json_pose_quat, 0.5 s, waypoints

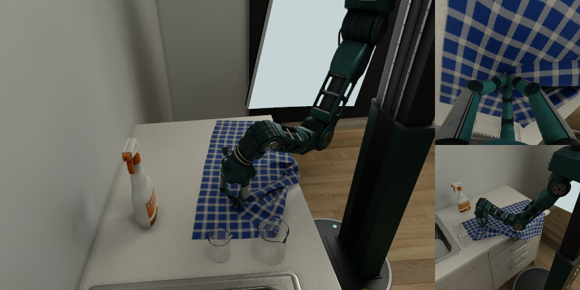R 485 247 25, 0 -1 -100, -98 20 -1, 0, tips 0 -12 152, 4 2 153, -6 3 150. Camera 548 929 688, -1 -83 -56, -100 5 -5
{"arm": {"position": [0.485, 0.247, 0.025], "rotation": [0.001, 0.631, -0.776, 0.004], "gripper": 0.000, "thumb": [0.000, -0.012, 0.152], "index": [0.004, 0.002, 0.153], "middle": [-0.006, 0.003, 0.150]}}

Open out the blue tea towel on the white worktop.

{"arm": {"position": [0.464, 0.236, 0.022], "gripper": 0.028, "thumb": [0.000, 0.015, 0.136], "index": [-0.026, -0.015, 0.125], "middle": [0.019, -0.011, 0.129]}}
